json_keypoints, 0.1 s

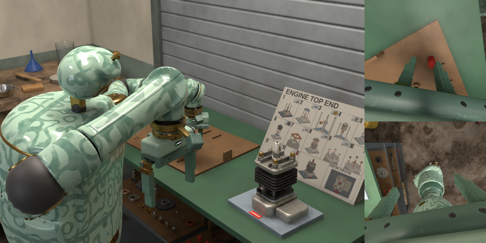R 399 -231 346, 0 0 -100, -44 -90 0, 110. L 269 501 92, 1 -1 -100, -97 -25 -1, 36. Base. Camera 647 -1036 833, -24 89 -38, 97 25 -3
{"right": {"points": [399.5, -231.0, 465.6, 428.0, -172.7, 345.6, 370.8, -289.4, 345.7]}, "left": {"points": [268.4, 502.1, 211.5, 242.3, 494.1, 91.4, 296.3, 508.1, 91.7]}, "base": [0.0, 0.0, 0.000]}

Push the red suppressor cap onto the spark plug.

{"right": {"points": [399.8, -231.0, 465.5, 428.3, -172.7, 345.4, 371.1, -289.4, 345.6]}, "left": {"points": [241.1, 514.1, 189.2, 215.2, 503.4, 69.2, 267.1, 523.9, 69.2]}, "base": [0.0, -0.1, 0.000]}
